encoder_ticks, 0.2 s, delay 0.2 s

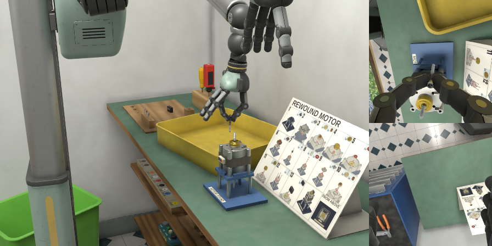R joints 8 133 -14 106 -73 39 13, 362 -561 1347, 0 0 -100, 0 100 0, 126, tips 0 -75 145, 23 74 147, 0 74 147, -23 74 147. L joints 91 7 -112 90 -70 8 -7, 457 -2 1033, -13 1 -99, 99 0 -13, 0, tips 0 10 145, 23 -86 142, 0 -7 146, -23 -86 142. Torso joints 940. Base. Camera 13 -1437 1528, 19 93 -32, 98 -21 -3
2137,3559,1883,3249,1220,2496,2198,126,0,-75,145,23,74,147,0,74,147,-23,74,147,3080,2130,775,3076,1256,2135,1965,0,0,10,145,23,-86,142,0,-7,146,-23,-86,142,940,0,0,2048

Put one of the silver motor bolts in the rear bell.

2138,3560,1885,3251,1219,2497,2199,126,0,-75,145,23,74,147,0,74,147,-23,74,147,3070,2038,781,2959,1251,2166,1939,0,0,4,143,23,-86,142,0,2,142,-23,-86,142,940,0,0,2048
